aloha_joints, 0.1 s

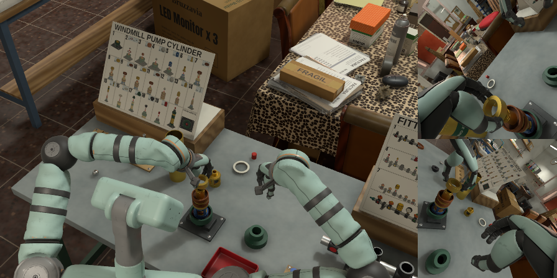R joints 111 117 -49 125 144 -94 52, 419 -304 240, 0 0 -100, 94 35 0, 33, tips 13 17 104, 20 62 106, 5 62 105. L joints 139 36 -74 99 115 -91 94, 466 -121 206, 0 1 -100, -85 53 0, 35, tips 13 -16 104, 20 -64 105, 5 -63 105. Torso joints 100. Base. Camera -414 -245 1214, 72 8 -69, 10 -100 -1
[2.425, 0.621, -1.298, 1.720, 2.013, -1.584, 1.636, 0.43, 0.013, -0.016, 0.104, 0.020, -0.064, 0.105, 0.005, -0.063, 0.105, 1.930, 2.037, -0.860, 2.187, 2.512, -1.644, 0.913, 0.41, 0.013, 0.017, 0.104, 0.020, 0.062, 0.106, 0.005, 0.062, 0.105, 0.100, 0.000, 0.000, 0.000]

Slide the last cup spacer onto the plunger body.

[2.409, 0.622, -1.303, 1.739, 1.986, -1.569, 1.646, 0.25, 0.014, -0.026, 0.102, 0.020, -0.059, 0.105, 0.005, -0.058, 0.104, 1.930, 2.039, -0.861, 2.187, 2.512, -1.642, 0.910, 0.41, 0.013, 0.016, 0.104, 0.020, 0.062, 0.106, 0.005, 0.062, 0.105, 0.100, 0.000, 0.000, 0.000]
